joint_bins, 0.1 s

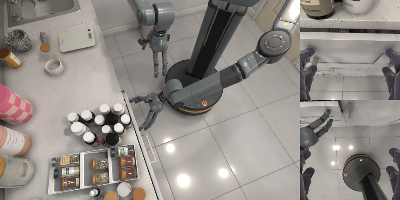R joints 33 65 -40 120 -118 97 -2, 486 -247 1035, 9 -10 -99, -71 -71 0, 151, tips 22 -94 173, 22 94 173, -22 94 173, -22 -94 172. L joints 64 1 -105 46 -115 14 -72, 724 -227 833, 52 -53 -67, -71 -70 0, 151, tips 23 87 176, 22 -87 176, -22 -88 176, -22 88 176. Torso joints 787. Camera 1009 -23 1755, -39 -18 -90, -42 91 0

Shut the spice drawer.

128 128 128 128 128 128 128 255 128 128 128 128 128 128 128 128 128 128 128 128 124 123 132 117 145 127 106 255 128 128 128 128 128 128 128 128 128 128 128 128 128
